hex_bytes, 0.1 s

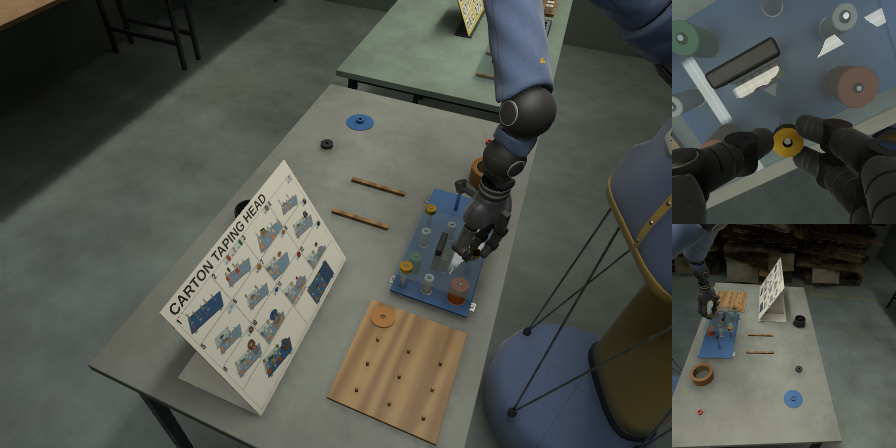R 312 802 681, 1 100 1, 82 -1 58, 16, tips 0 -20 176, 15 19 178, -15 19 178. Base. Camera 903, 0 73 69, 100 0 0

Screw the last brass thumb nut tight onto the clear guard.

7FF8098008047FEA34FE0800800800800800800800800800800800800
